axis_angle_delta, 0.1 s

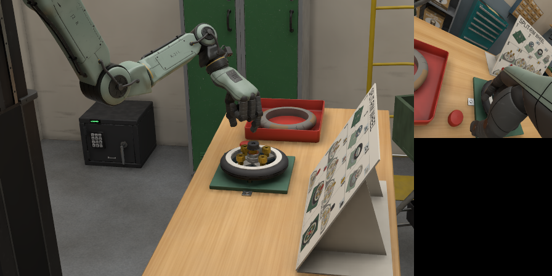R 353 469 89, 0 -1 -100, 97 -25 1, 31, tips 19 22 149, 19 91 150, 8 52 89, -13 48 80. Camera 1049 -1080 804, -42 81 -41, 89 45 -5

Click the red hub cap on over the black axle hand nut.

position: -0.7 1.0 -2.9; rotation: 0.09 0.07 0.99 4.5; gripper: 3.1; thumb: -0.1 0.0 0.0; index: 0.0 0.0 0.0; middle: 0.0 0.0 0.0; ring: 0.0 0.0 0.0
